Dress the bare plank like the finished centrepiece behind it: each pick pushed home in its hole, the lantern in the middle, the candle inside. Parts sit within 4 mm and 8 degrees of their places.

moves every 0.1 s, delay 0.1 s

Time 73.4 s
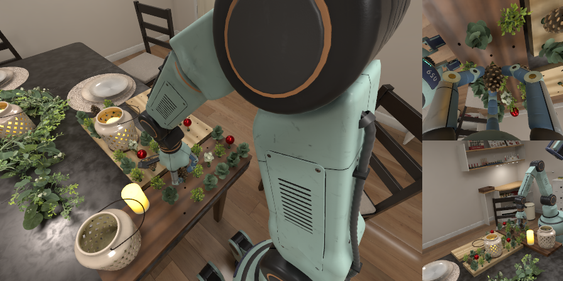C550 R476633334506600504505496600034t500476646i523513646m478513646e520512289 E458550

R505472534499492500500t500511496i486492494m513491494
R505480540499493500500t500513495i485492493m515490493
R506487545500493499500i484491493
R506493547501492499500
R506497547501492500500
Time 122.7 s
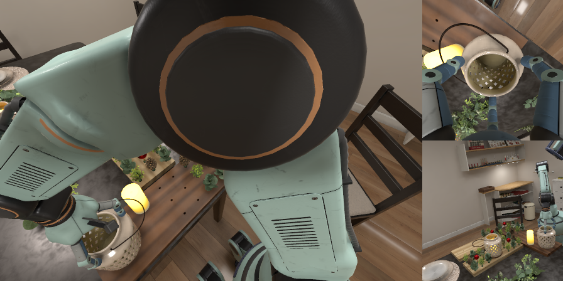C550 R433625281500600501434501425110t500437646i555531647m446531647e506516279 E458550

hold
hold
Rt500506500i495497500m504498500
hold
Rm504498500
Ri495497500m504497500
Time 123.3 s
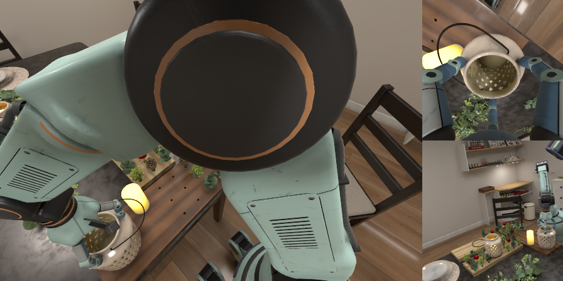C550 R433625281500600501434501425101t500442646i550529646m449530647e505516279 E458550

Rt500497500i495497500m504497500
R500500500m504497500
Ri499500500m505498500
Rt500502500i498499500m502500500
Rt500516500i482490498m518490498
Rt500530497i466480492m533481492
Rt500537493i455474484m544475484
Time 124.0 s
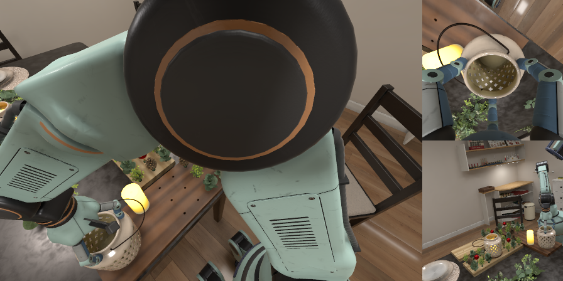C550 R433625282500600501434501425092t500444647i546527646m454526646e505516279 E458550

Rt500535493
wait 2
R501497500m544476484
R502495500
R507492500
R513489500
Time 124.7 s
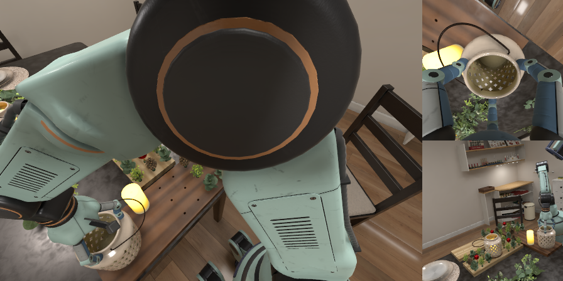C550 R433625282500600501434501425091t500445647i545527646m454526646e507515279 E458550

R522489502
R530489504
R536491508
R538493513
R535496518m544477484
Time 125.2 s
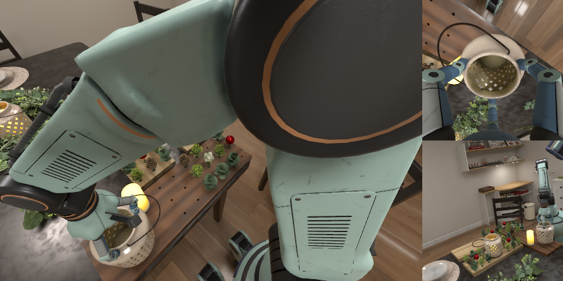C550 R448620285500600501434500425091t500445647i546527646m454526646e523510279 E458550

R533498523
R529500528
R525501531500500499500
R519503530
R514504527
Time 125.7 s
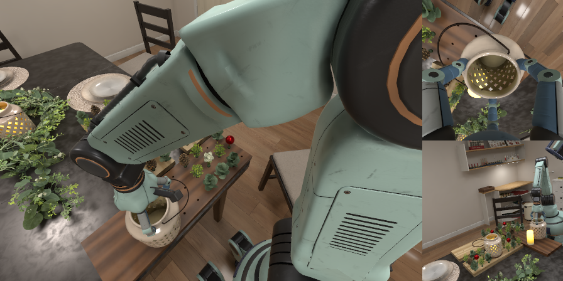C550 R464621299500600500434500425091t500445647i546527646m454526646e531508278 E458550

R509506521
R506506514
R503506507
R501505502
R499502500500500500500i456475484m544478484
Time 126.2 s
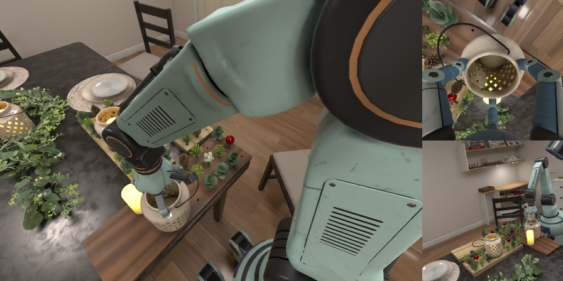C550 R468625307500600500434500425091t500445647i546527646m454526646e529509279 E458550

hold
hold
R500501500t500526496i466481491m535483491
Rt500509500i488493499m512494499
Rt500499500i501500500m499500500
Rt500496500i502501500m497501500
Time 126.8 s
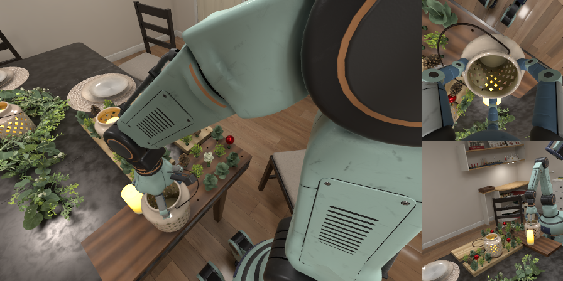C550 R467626307500600500434500425093t500445646i547527646m455528646e529509279 E458550

Rt500495500i503502500m495502500
Rt500496500i503502500m494502500
Rt500498500i503502500m496502500
Rt500501500i501501500m498501500
Rt500498500i503501500m498501500
